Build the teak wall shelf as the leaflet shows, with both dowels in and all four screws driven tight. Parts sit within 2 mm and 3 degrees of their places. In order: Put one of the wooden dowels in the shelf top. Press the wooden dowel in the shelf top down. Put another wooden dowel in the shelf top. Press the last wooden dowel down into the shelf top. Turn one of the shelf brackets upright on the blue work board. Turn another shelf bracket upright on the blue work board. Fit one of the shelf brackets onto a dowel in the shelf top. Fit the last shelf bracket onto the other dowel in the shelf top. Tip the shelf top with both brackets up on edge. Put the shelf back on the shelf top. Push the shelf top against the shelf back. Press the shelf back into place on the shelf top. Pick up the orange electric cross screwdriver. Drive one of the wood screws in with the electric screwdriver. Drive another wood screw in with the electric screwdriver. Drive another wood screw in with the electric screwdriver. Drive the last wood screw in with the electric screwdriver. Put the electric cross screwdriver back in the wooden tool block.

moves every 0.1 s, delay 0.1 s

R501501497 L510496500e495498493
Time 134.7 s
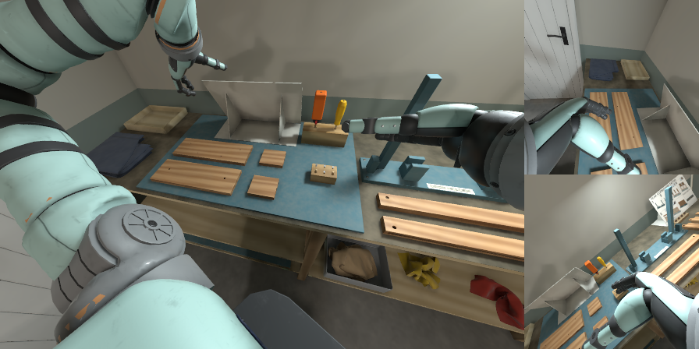C548 R533533294435535567575542551081t513490603i518589604m503590605e610502211 L468537357536564568590457493081t513510603i518411604m503410605e412517305 E540541

Le495492488 B500502501
B502509505
L509496500 B504517510
B505525514
B505534517
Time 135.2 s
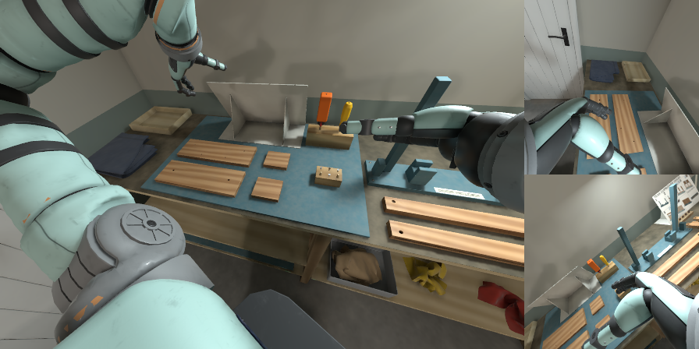C548 R532533295435534567575543551081t513490603i518589604m503590605e608501211 L467536358536564568590456493081t513510603i518411604m503410605e411516304 E540541

L500498501e497505501 B507541521
L492497496e498508505 B508548526
L489499495e500508507 B509554530
R492499497 L490501497500499500500e501507508 B510559532
L495502498e502506508 B510562534
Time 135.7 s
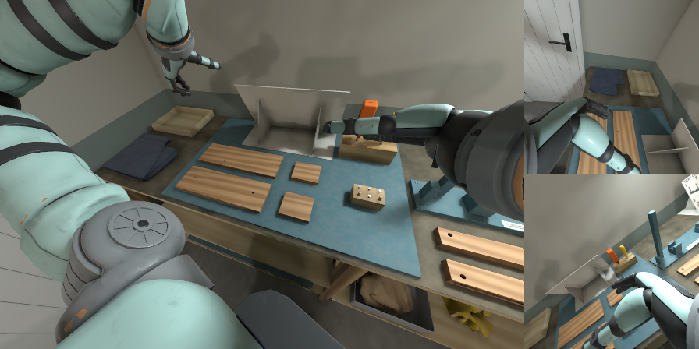C548 R528533294435535567575542551081t513490603i518589604m503590605e602498214 L464536357535564568590457494081t513510603i518411604m503410605e405516301 E540541

L499502499 B511565535
L501499497500500501500 B512567536
L500499497 B511567536
B510566536
B511564535
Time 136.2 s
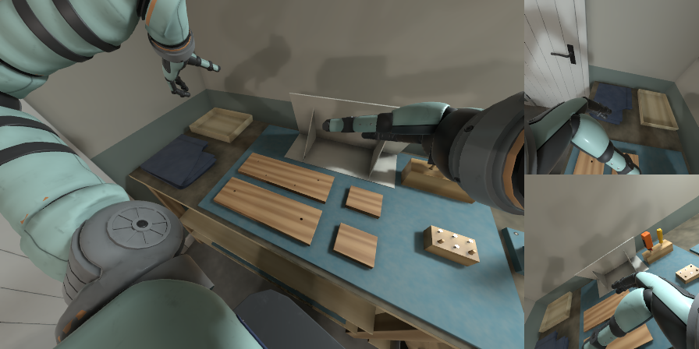C547 R528533297435534567575542551081t513490603i518589604m503590605e601499221 L463536360534564569590458494081t513510603i518411604m503410605e404517307 E540541

B511562534
B510558531
B510553528
B509546525
B507540522
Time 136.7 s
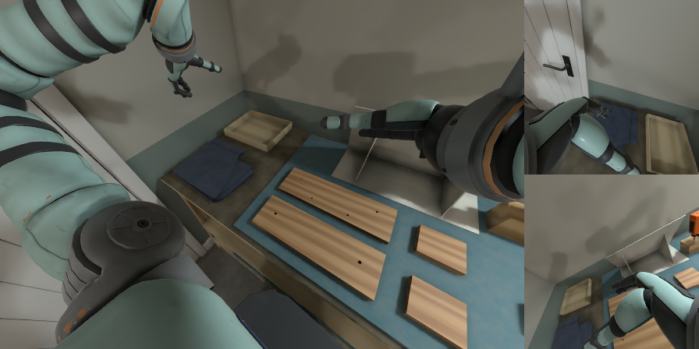C547 R528534298435535567575543551081t513490603i518589604m503590605e603499215 L464537361535565568590457495081t513510603i518411604m503410605e407517304 E540541

B505532518
B504524513
B503516508
hold
hold
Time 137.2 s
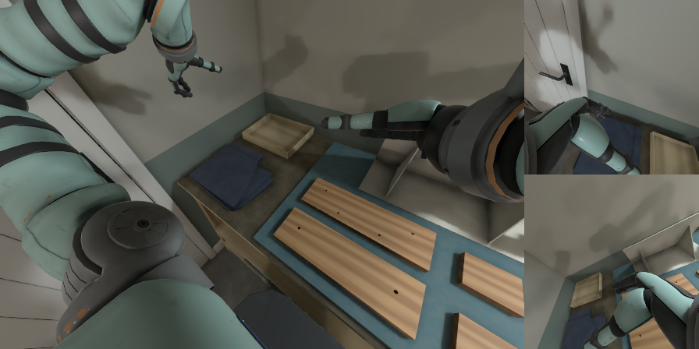C547 R529534298435535567575543551081t513490603i518589604m503590605e602499219 L464537361535565568590457495081t513510603i518411604m503410605e406517305 E540541

hold
hold
hold
hold
hold
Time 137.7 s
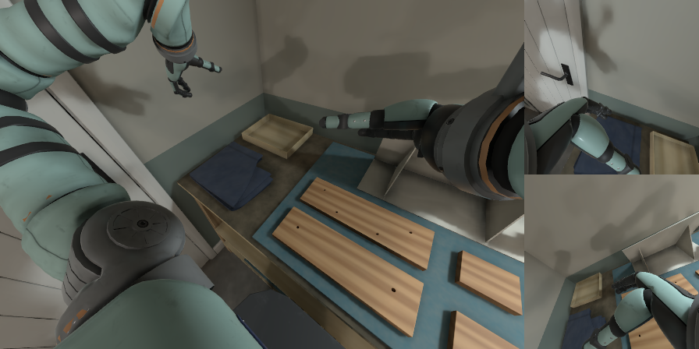C547 R528533298435535567575543551081t513490603i518589604m503590605e601499221 L463537362534565568590458495081t513510603i518411604m503410605e404517307 E540541

hold
hold
hold
hold
E487503
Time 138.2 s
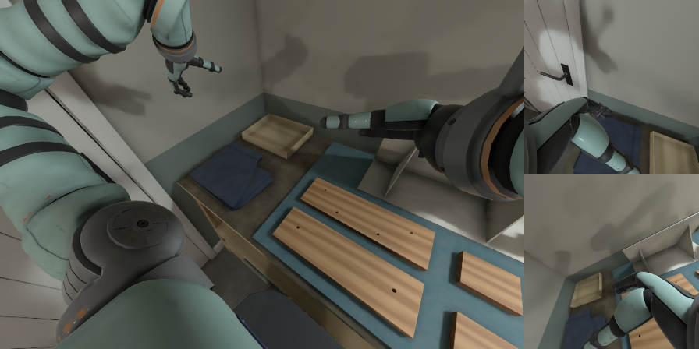C547 R528533298435535567575543551081t513490603i518589604m503590605e601499221 L463537362534565568590458494081t513510603i518411604m503410605e404517307 E540541

E460509
E427516
E396522
E377527
E372528
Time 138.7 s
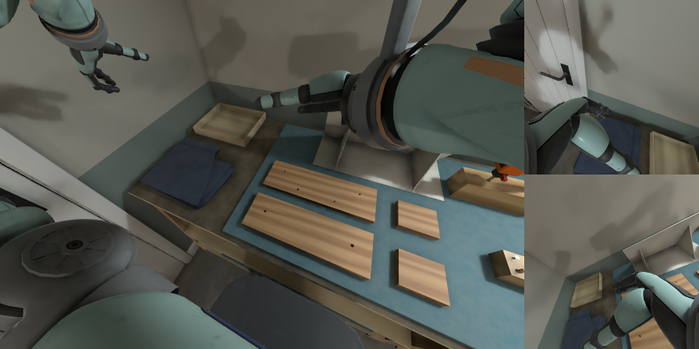C554 R499531304414535537549543576081t513490603i518589604m503590605e596497260 L415534337505565576585458530081t513510603i518411604m503410605e382515263 E517546

E384525
E410519
E445512
hold
hold
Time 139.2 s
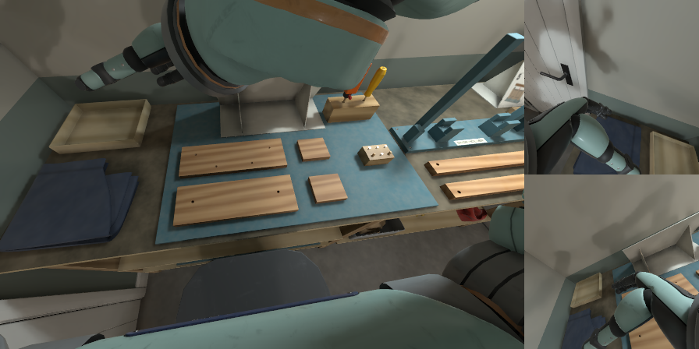C560 R467529296406535496512543590081t513490603i518589604m503590605e574495299 L377532290472565571564458564081t513510603i518411604m503410605e379513209 E491552

hold
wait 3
R501498499
R502493498e499502504 L501492498e506487495
R502484497e499499506 L501483497e513468489
R502477497501500500500e499493505 L503476496501500500500e517457488
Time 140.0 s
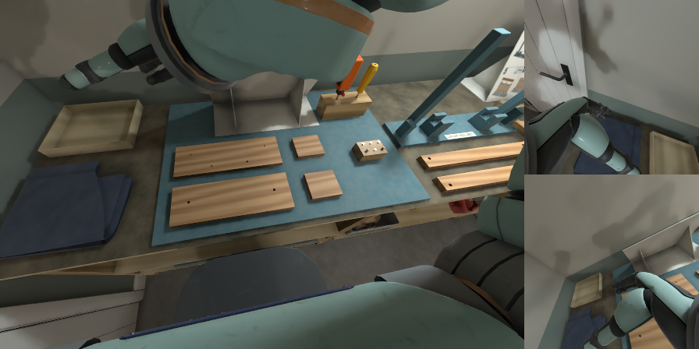C560 R466529296406535494510543590081t513490603i518589604m503590605e573496301 L376532288471565570563458565081t513510603i518411604m503410605e381511206 E490552

R502473497e500490503 L503473496e519454489
R502474498e501490502 L502474498e519456493
R501478501e501490502 L501477500e517460496
R500482502e500491502 L500481502e515463498
R501488502e500493503 L500487502e513466499
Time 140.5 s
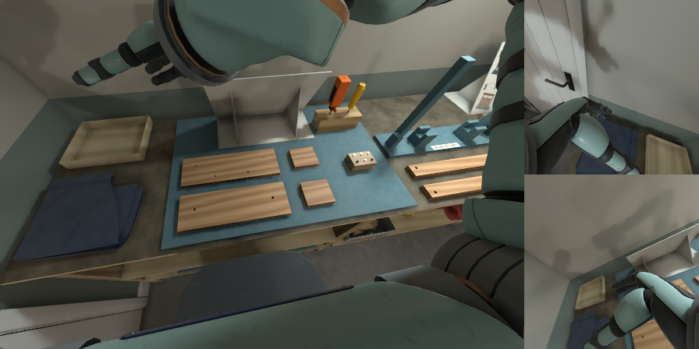C557 R465528301406535494510542590081t513490603i518589604m503590605e571503308 L375532293470564571563457565081t513510603i518411604m503410605e389500207 E490552

R501495501e500499504 L501495501e511477500
hold
R501499499499500500500 L502499499499500500500
hold
hold
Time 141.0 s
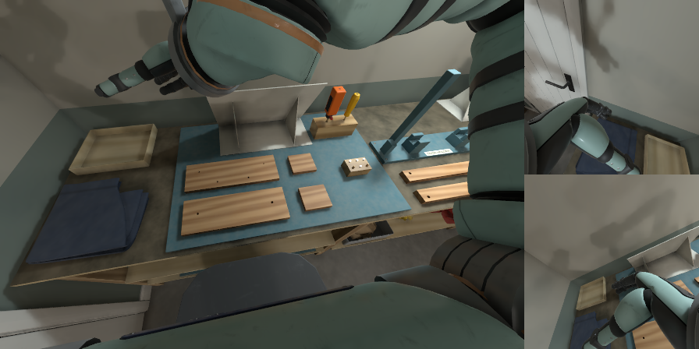C556 R464532304407535494510543590081t513490603i518589604m503590605e570508312 L374535296471565570563458565081t513510603i518411604m503410605e394495209 E490552

hold
R502498498i499500500m500493500
Ri497500500m500474495
Ri496500500m501455478
Ri496500500m502456461
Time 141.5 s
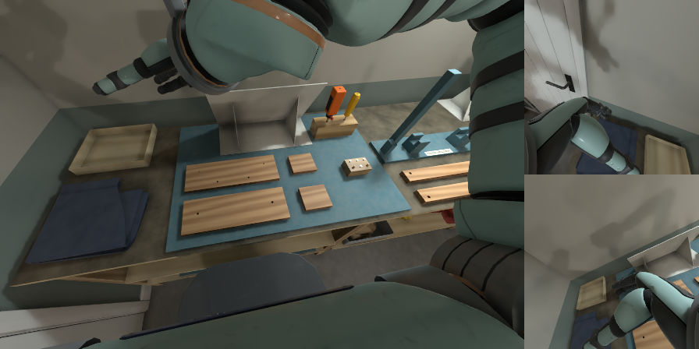C556 R464531304407535494510543590081t513490603i517589604m503580605e570508312 L374535296471565570563458565081t513510603i518411604m503410605e394495209 E490552

Rm501473463
Rm500491481
Rm501498492 L501498498
hold
Lt501500500
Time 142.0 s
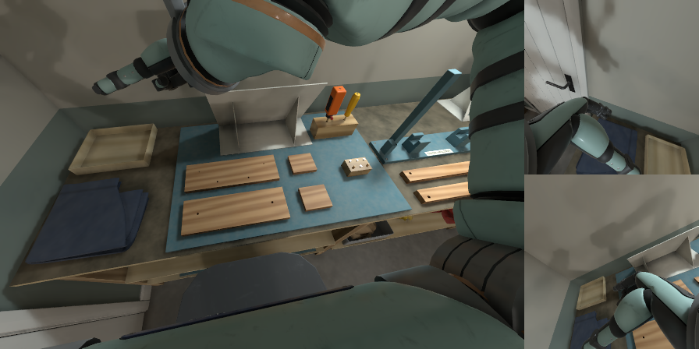C556 R464531304407535494510543590060t513489603i513588604m505537565e570508312 L374535296471565570563458565081t513510603i518411604m503410605e394495209 E490552

Lt517490502i501494498m500497500
Rm500500499 Lt542465496i502483491m500488497
Lt550440481i503476485m500476492
Lt530424465i504472477m500468484
Lt497431462i503483484
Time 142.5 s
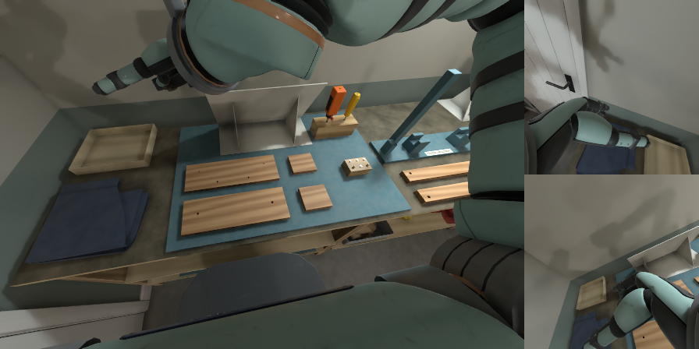C556 R464531304407535494510543590060t513489603i513588604m505536562e570508312 L374535296471565570563458565065t561471596i520393595m503393601e394495209 E490552

Lt482456474m500485489
Lt484481490i501500500m500493494
Lt492497500i497508507m500505504
Lt495511508i492531520m500543518
Lt490523511i492558520m501580502
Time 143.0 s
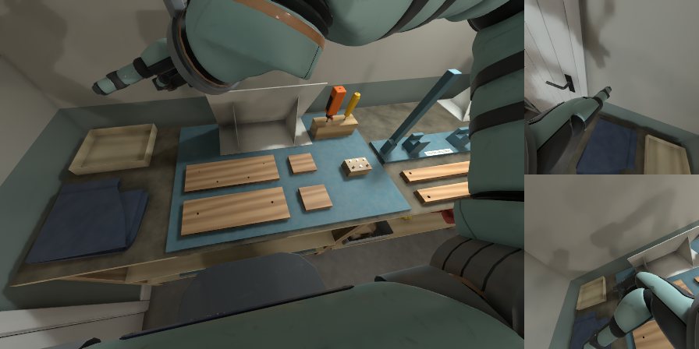C556 R464531304407535494510543590060t513489603i513588604m505536562e570508312 L374535296471565570563458565021t550416565i520388591m503376591e394495209 E490552

Lt481534506i496564510m502578473
Lt474537497i499543501m502549459
Li500517498m501516470
Li500506498
Lt494505497m500501496
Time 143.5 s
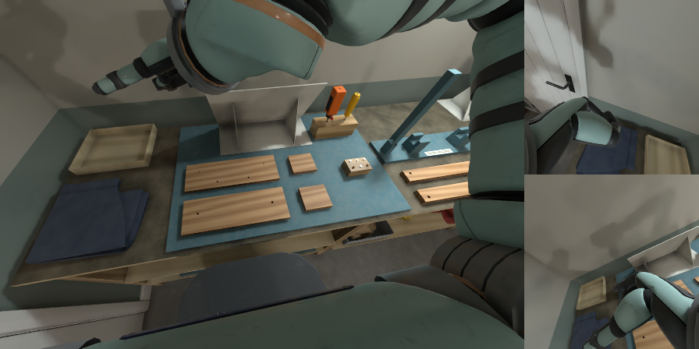C556 R464531304407535494510543590060t513489603i513588604m505536562e570508312 L374535296471565570563458565000t525455571i514458605m505462567e394495209 E490552

L502500499500502501500t497502498i500502499
L505506498500507504500t497502498i500502500e491509495
L509513498500513508500t498502499i500503499m500500499e486516492
L510516498500515509500i500503499e490514491
L509514499499514508500i500501500e495508492
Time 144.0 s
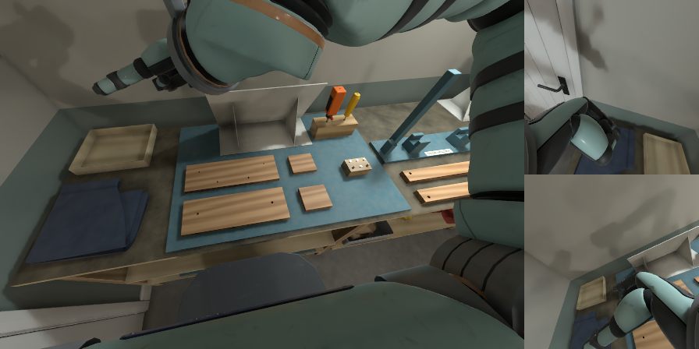C556 R464531304407535494510543590060t513489603i513588604m505536562e570508312 L377539296475563574574463556000t518463568i515461604m505463563e390500205 E490552

L506507499499509505500
L504501499i500499501
hold
hold
hold
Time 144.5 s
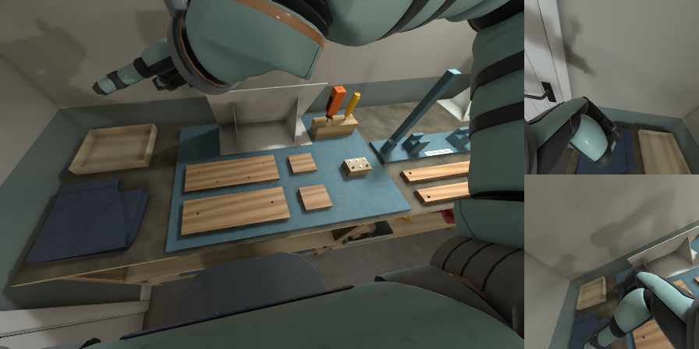C556 R464531304407535494510543590060t513489603i513588604m505536562e570508312 L379543296480562576582469548000t518463568i515461604m505463562e390501204 E490552

hold
L501497498
L502496497
hold
hold
hold
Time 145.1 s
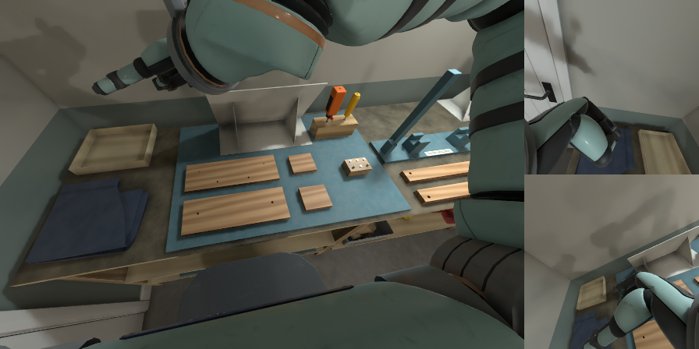C556 R464531304407535494510543590060t513489603i513588604m505536562e570508312 L379542296480562576582469548000t518463568i515461604m505463562e390501204 E490552

hold
L502500499
L505504500499501497500
L510510502498503493500e496503504
L515517504497504489500e495503506
L521523505496505484500e493505508
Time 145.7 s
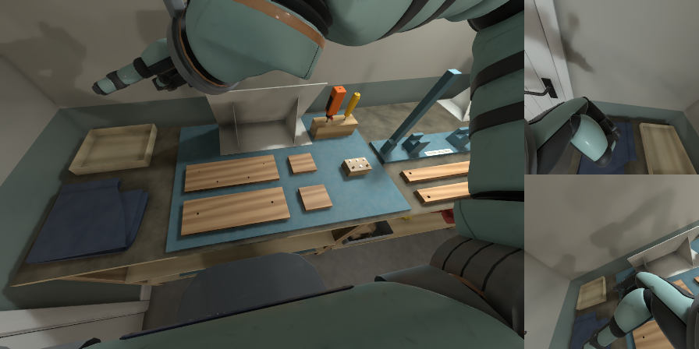C556 R464531304407535494510543590060t513489603i513588604m505536562e570508312 L382546297486565575581464547000t518463568i515461604m505463562e389502204 E490552

L527528505496507480500e491508508
L534531505496508476500e489510509
L541531504496508471500e488512511
L547528504496507466500e487515512
L553524504497505463500e486517513
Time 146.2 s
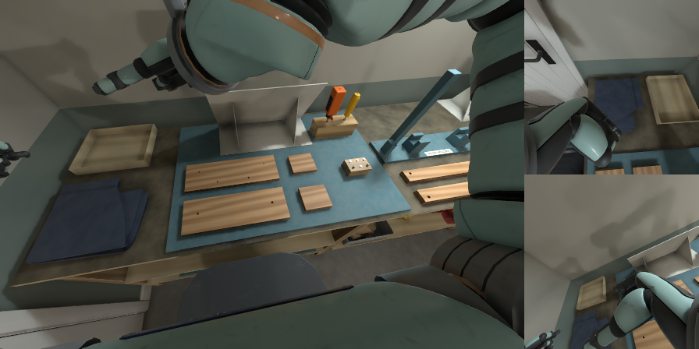C556 R464531304407535494510543590060t513489603i513588604m505536562e570508312 L401563299526568569563434541000t518463568i515461604m505463562e384506209 E490552

L556517504498502459500e485520512
L556508505499499456500e485522511
L552499508499495454500e485525511
L545491512499490452500e486528510
L534484517498485451500
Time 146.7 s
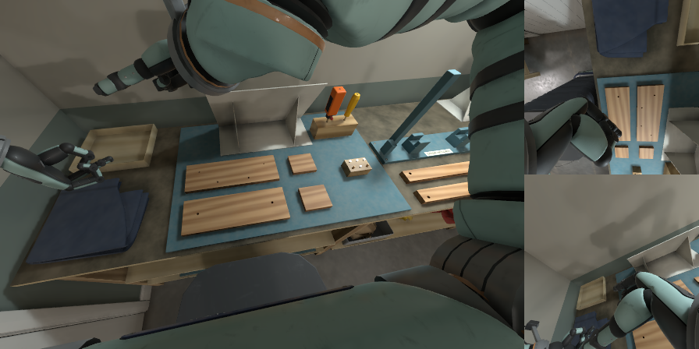C556 R464532304407535494510543590060t513489603i513588604m505536562e570508312 L431568303565530569495410544000t518463568i515461604m505463562e376517216 E490552

L520482522496480452500
L505484526493475454500e489535505
L491491528489471456500e490538502
L479502527485468458500e492538498
L470515523481467462500e494537494
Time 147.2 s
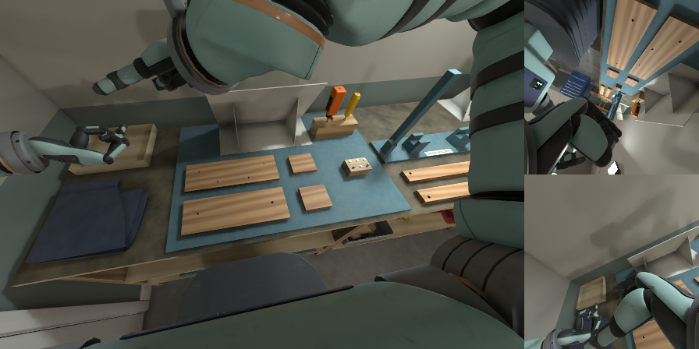C556 R465531304407535494510543590060t513489603i513588604m505536562e571508311 L432561319528495596410465525000t518463568i515461604m505463562e369538218 E490552

Re500500500 L465529517476468465500e496537493
L466541509472469467500e498537491
L470550500470472470500
L477556490468476472500e502531487
L486557482467480474500e504530488
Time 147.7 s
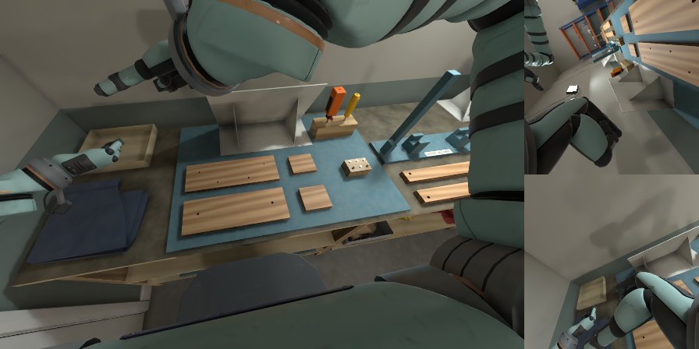C556 R465532304407535494510543590060t513489603i513588604m505536562e571508312 L413587323485544588407524472000t518463568i515461604m505463562e369556213 E490552

L495554476468485476500e505527488
L502548472470488477500e506524487
L508541470472491478500e506521487
L512533470475494480500e506517489
L514526471478497482500e505513489
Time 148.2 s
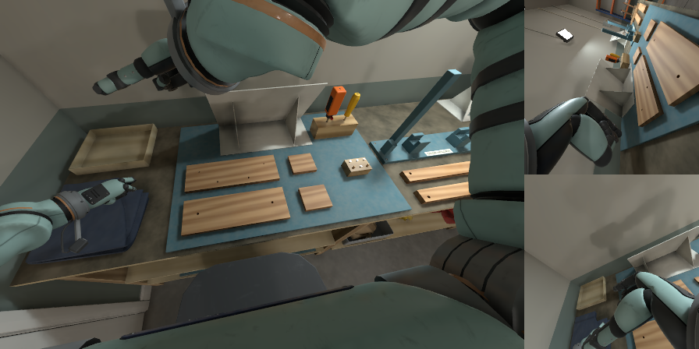C556 R465531304407535494510543590060t513489603i513588604m505536562e571507311 L414612308497585552428534440000t518463568i515461604m505463562e372567207 E490552

L515519475482498484500e505511491
L514513479486499487500e504509492
L511508484490500490500e503506495
L508504489493500493500e502504497
L505501494496500497500e502504500
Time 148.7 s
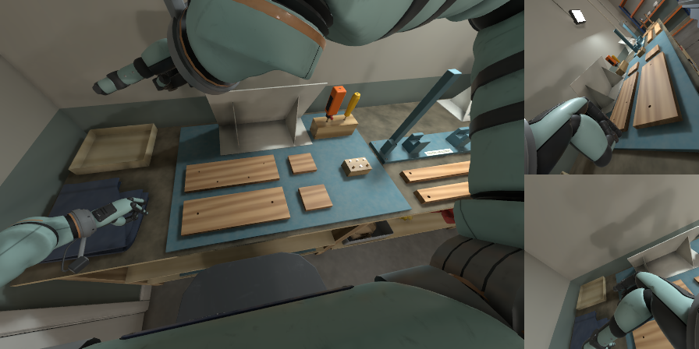C556 R464531304407535494510543590060t513489603i513588604m505536562e571508312 L421622296520594526439533428000t518463568i515461604m505463562e374573201 E490552

hold
L501498499500500500500
L501498499
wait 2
R502500499499500500500
R503502499496500500500
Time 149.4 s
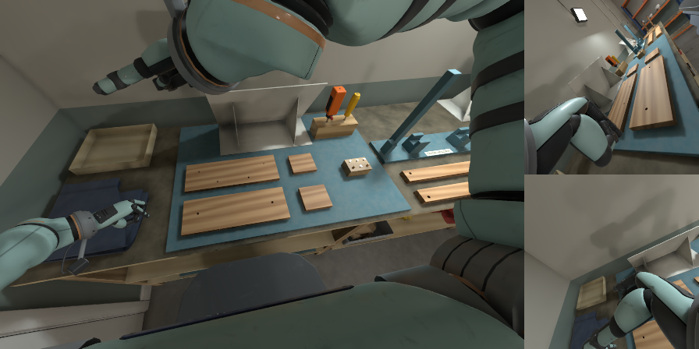C556 R465531304407535494510543590060t513489603i513588604m505536562e571508312 L421622295521595525439533428000t518463568i515461604m505463562e375574201 E490552

R504505498493499500500
R505508498489499500500e506508503
R505510497484499500500e508508503
R506512496480499501500e510512504
R508512494476499502500e511514503
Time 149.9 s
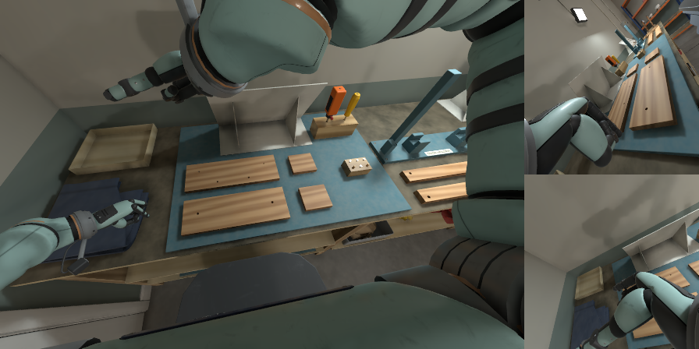C556 R466536303407533487509558581060t513489603i513588604m505536562e573511313 L421622295521595525439533428000t518463568i515461604m505463562e375574201 E490552

R508511493472499502500e513517504
R508507492469500504500e515519504
R508503492465501506500e516520503
R509498494462502508500e520522502
R509492498459504511500e521526501
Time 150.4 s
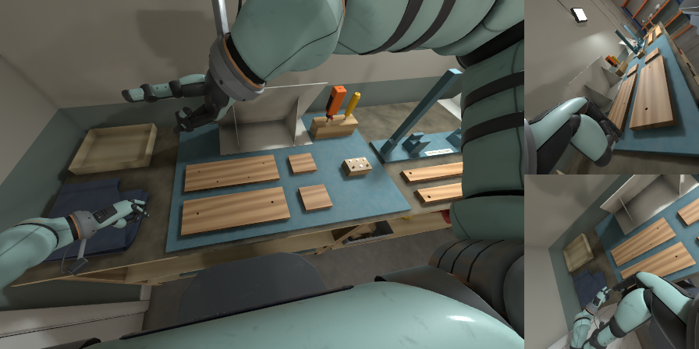C556 R469540299405515473504593538060t513489603i513588604m505536562e581520315 L421622295521595525439533428000t518463568i515461604m505463562e375574201 E490552

R509487505456507513500e521526499
R510482514453510514500e522527498
R513478524452513516500e523527495
R516480536451517517500e525529493
R520483549450520518500e526526490
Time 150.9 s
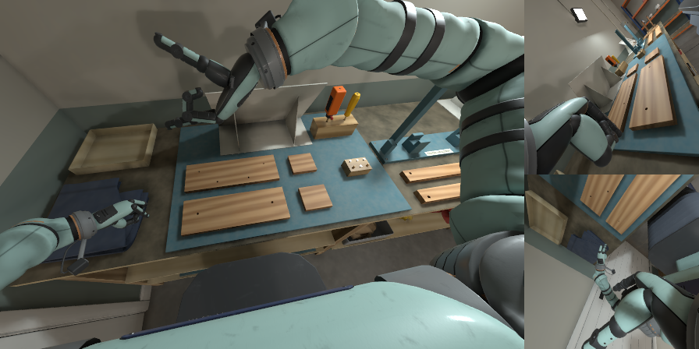C556 R475530308404471501474583450060t513489603i513588604m505536562e596536313 L421622295521595525439533428000t518463568i515461604m505463562e375574201 E490552

R527491560449523518500e525526488
R534502569449527516500e525526486
R541516574448529514500e525525484
R549530573449530512500
R557544569450532510500
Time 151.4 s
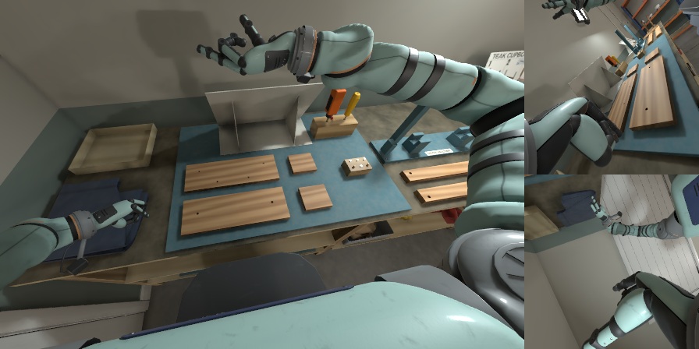C556 R490531342428477566431510428060t513489603i513588604m505536562e606546306 L421622295521595525439533428000t518463568i515461604m505463562e374573201 E490552

R563555561452533508500e521518480
R569565552454533505500e520518479
R574572541457532501500e518517479
R577575529460529499500e516518479
R579575517463526496500e514520479
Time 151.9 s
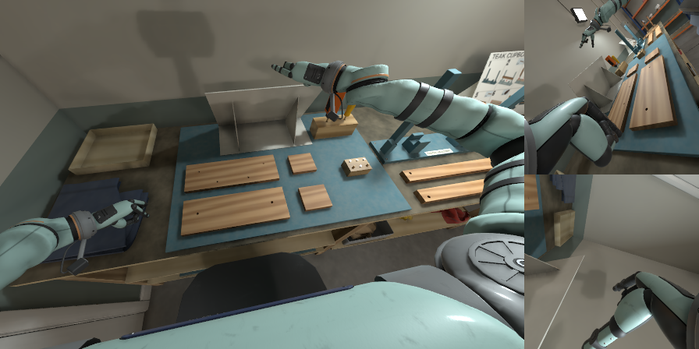C556 R527565375478545586408461497060t513489603i513588604m505536562e618555295 L421622295521595525439533428000t518463568i515461604m505463562e374574201 E490552

R578572504466522495500e512519479
R574567492468517495500e511518479
R567561483470513496500e509516481
R559552476473509498500e508514481
R551542472476506500500e508511481
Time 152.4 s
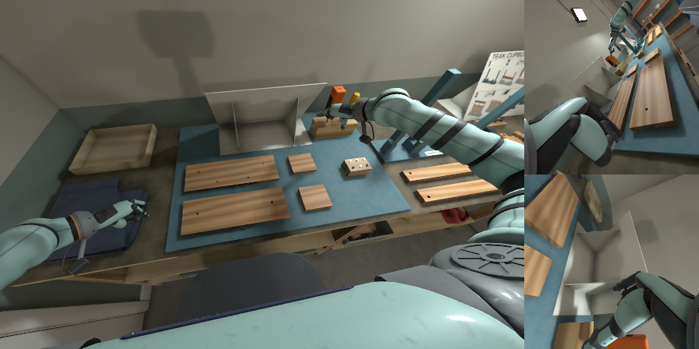C556 R572609373509591540415486552060t513489603i513588604m505536562e625566281 L421622295521595525439533428000t518463568i515461604m505463562e374574201 E490552

R542534470479504502500e507509483
R534527471483502504500e506507484
R528519474486501505500e505505486
R522514478489500504500e503505490
R516510483492500503500
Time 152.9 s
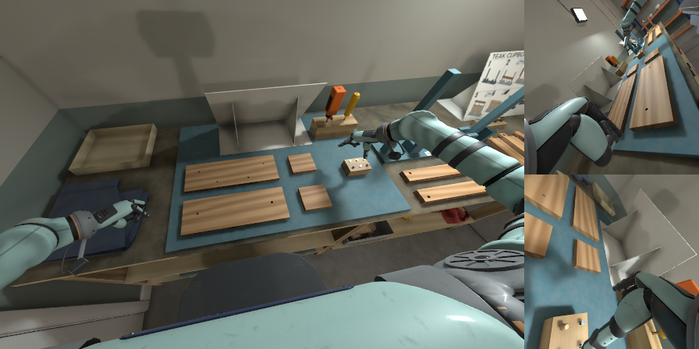C556 R590624358504600509418499558060t513489603i513588604m505536562e628569274 L421622295521595525439533428000t518463568i515461604m505463562e374574201 E490552

R512505488495500503500
R507502492497500502500
hold
hold
hold
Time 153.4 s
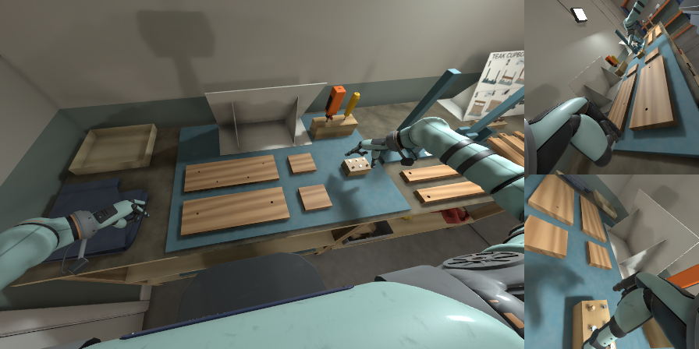C556 R596628352500600500418500558060t513489603i513588604m505536562e629570271 L421622295521595525439533428000t518463568i515461604m505463562e374574201 E490552

hold
hold
R500497498
R500496498
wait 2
R499499499t500501500i500499500
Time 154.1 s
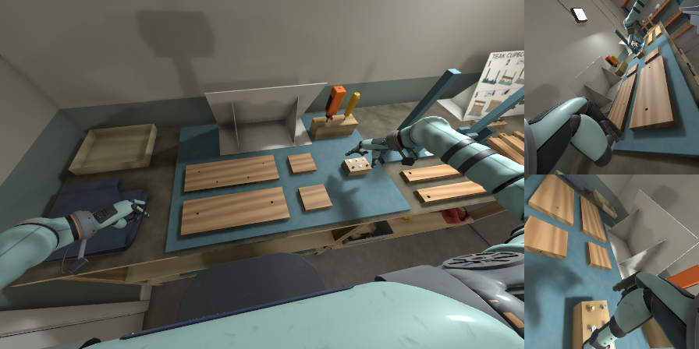C556 R596627352500600500418500558060t513489603i513588604m505536562e629570271 L421622295521595525439533428000t518463568i515461604m505463562e374574201 E490552

Rt500506501i500494500
Rt500509499i500488493
Rt500512495i500489491
Rt500513488i500489487
Rt500511488i500490492
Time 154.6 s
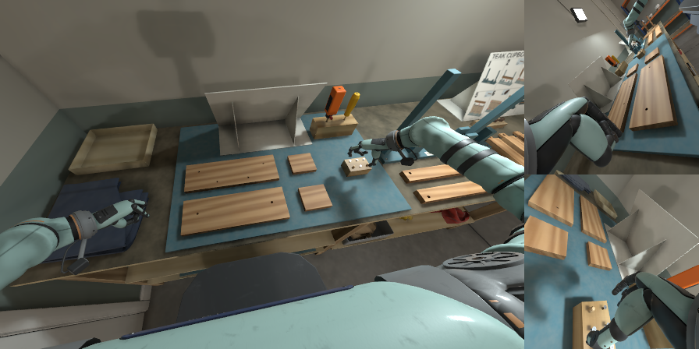C556 R595627352500600500418500558038t513503599i513572596m505536562e629570271 L421622295521595525439533428000t518463568i515461604m505463562e374574201 E490552

Rt500511491i501490495
Rt500511496i501491498
Rt501510498i501490499
Rt501511499i500495500
Ri500495500
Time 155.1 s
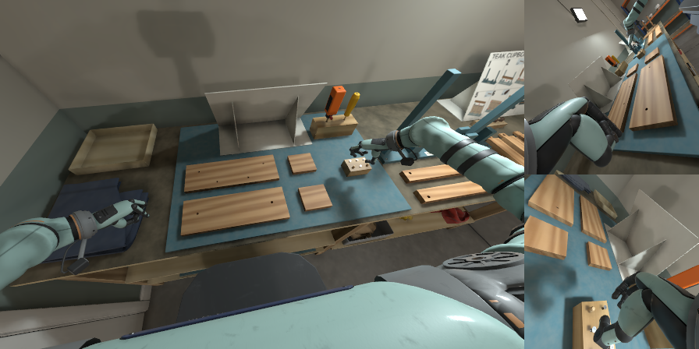C556 R595627352500600500418500558017t514518591i514558591m505536562e629570271 L421622295521595525439533428000t518463568i515461604m505463562e374574201 E490552

Rt500501500i501497499
Rt500506497i502487494m500500498
Rt500498500i500499500m499500500
Rt501501500i500500501
R499506498t501507498i500496499m500500499
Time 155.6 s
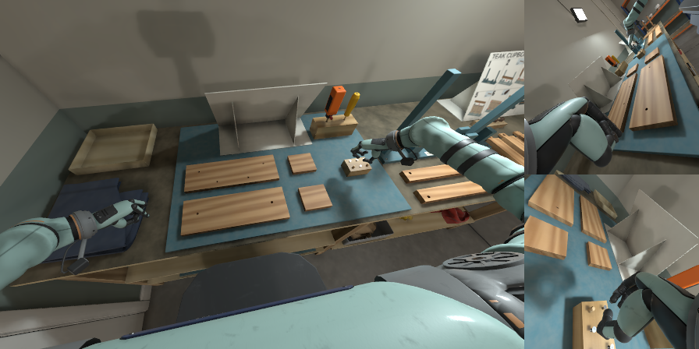C556 R595627352500600500418500558008t514523590i515552590m505536562e629570271 L421622295521595525439533428000t518463568i515461604m505463562e374574201 E490552

R497518497501500500500t500501500i499503501m500500501
R497522497t500499501
R498518498i499505502m500500501
R499513499
R499509499
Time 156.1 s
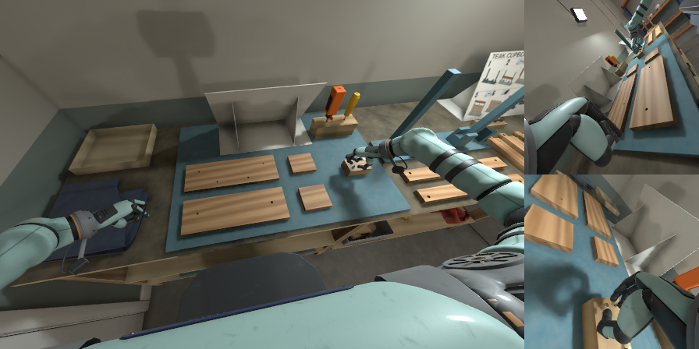C556 R594638351500600500418500558009t514524590i515555591m505536562e627576271 L421622295521595525439533428000t518463568i515461604m505463562e374574201 E490552

R500506499
hold
hold
hold
Rt500505500i500496500
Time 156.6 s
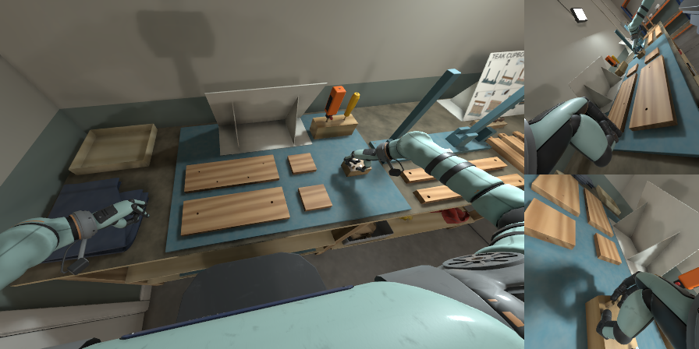C556 R594639351500600501418500558009t515524590i515554591m505536562e627578271 L421622295521595525439533428000t518463568i515461604m505463562e374574201 E490552

hold
Ri500495500
Ri500496500
Ri500496500
Rt500501500i500496500
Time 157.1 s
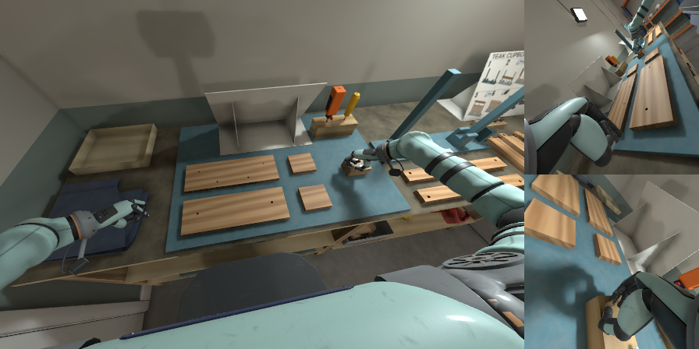C556 R594639351500600501418500558001t515529591i515549591m505536562e627577271 L421622295521595525439533428000t518463568i515461604m505463562e374574201 E490552

Rt500503500i500496500
Rt500499500i500499500
Rt500501499i500499499m500500499
Rt500502498i500498498m500500498
Rt501504498i501497499m500500497
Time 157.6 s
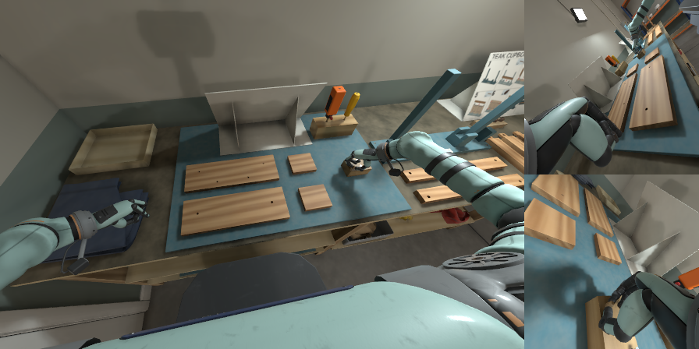C556 R594640351500600500418500558000t514529590i516547591m505536561e627577271 L421622295521595525439533428000t518463568i515461604m505463562e374574201 E490552

hold
Rm500500497
Rt500502499
Rm500500498
Rt500501500i500498499m500501498
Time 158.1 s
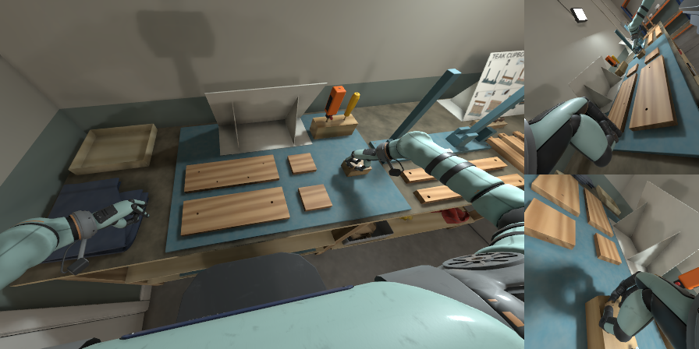C556 R594639351500600501418500558000t515530590i516547591m505536557e627577271 L421622295521595525439533428000t518463568i515461604m505463562e374574201 E490552

Rm500501499
R500491499
R500481499m500500501
R500475499
R499474498
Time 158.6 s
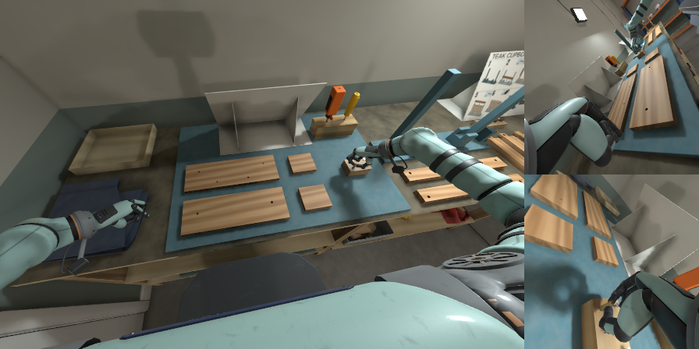C556 R594633351500600501418500558000t515530590i516547591m505537557e628573270 L421622295521595525439533428000t518463568i515461604m505463562e374574201 E490552

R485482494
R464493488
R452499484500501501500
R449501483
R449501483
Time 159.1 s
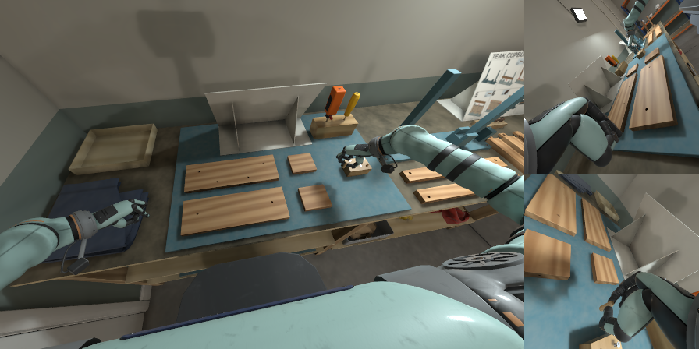C556 R575630345500600501419500559000t515530590i516547591m505537557e629571271 L421622295521595525439533428000t518463568i515461604m505463562e374574201 E490552

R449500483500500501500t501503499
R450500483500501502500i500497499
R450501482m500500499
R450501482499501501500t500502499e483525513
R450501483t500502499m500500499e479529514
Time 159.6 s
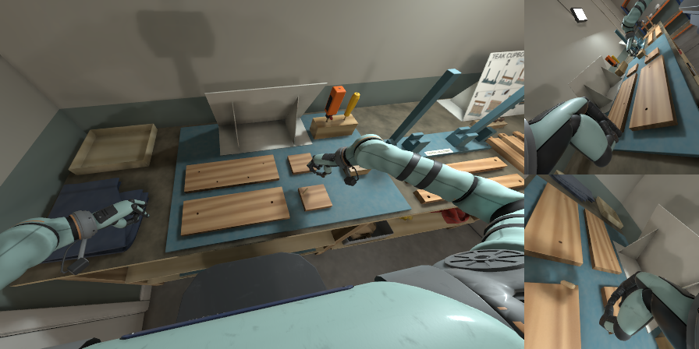C556 R547631336499600500420499560000t515532590i516544591m505537556e623580277 L421622295521595525439532428000t518463568i515461604m505463562e374574201 E490552

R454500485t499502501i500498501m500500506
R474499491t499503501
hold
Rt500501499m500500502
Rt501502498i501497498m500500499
